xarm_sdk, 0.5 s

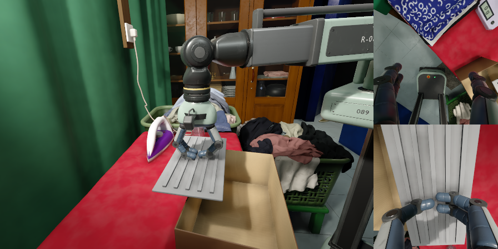R 510 -434 153, 0 -1 -100, 63 -78 1, 2, tips 0 -11 130, 12 8 131, -12 8 131. L 669 -40 281, 0 0 -100, 0 -100 0, 126, tips 0 75 145, 12 -74 147, -12 -74 147. Camera 774 -126 386, -57 -75 -34, -79 61 -4
right.set_servo_cartesian([510.4, -434.2, 152.7, 179.5, 0.0, 39.1])
right.set_gripper_position(12)
right.move_thumb(0.0, -10.7, 129.8)
right.move_index(11.5, 8.1, 131.1)
right.move_middle(-11.5, 8.2, 130.9)
left.set_servo_cartesian([668.6, -39.6, 281.3, -180.0, -0.1, 0.0])
left.set_gripper_position(850)
left.move_thumb(0.0, 75.2, 145.4)
left.move_index(11.5, -74.1, 146.5)
left.move_middle(-11.5, -74.1, 146.5)

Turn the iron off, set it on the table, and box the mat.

right.set_servo_cartesian([473.2, -341.0, 153.2, 179.8, 0.0, 34.6])
right.set_gripper_position(0)
right.move_thumb(0.0, -3.9, 125.5)
right.move_index(11.5, 2.7, 128.1)
right.move_middle(-11.5, 3.3, 128.1)
left.set_servo_cartesian([668.6, -39.7, 281.4, -180.0, -0.1, 0.1])
